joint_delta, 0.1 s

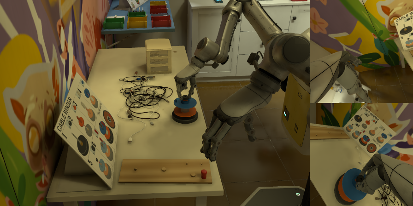R joints 135 84 -143 144 53 -36 80, 514 -231 109, -1 0 -100, 94 34 -1, 10, tips 16 33 134, 16 69 136, 7 48 67, -11 46 60. L joints 110 103 -67 99 -90 100 -137, 476 452 368, 1 0 -100, -91 -42 0, 104, tips 9 10 133, 25 -112 135, 6 -113 135, -11 -113 131. Torso joints 480. Base. Camera 636 1067 838, 1 -86 -50, -100 1 -3

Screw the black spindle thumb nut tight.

R528480468502489498548490t500509498i502487496m500500500r500499501 L501499501499500501499500 T499 B500500500
